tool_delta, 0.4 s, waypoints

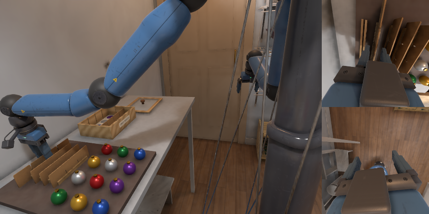R 493 397 1143, 3 94 34, 100 0 -9, 94. L -492 409 628, 6 99 15, 94 0 -34, 34. Base. Camera 477, -4 37 93, 100 9 0

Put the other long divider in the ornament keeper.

R500500500 L499500505500500500500 B500500500
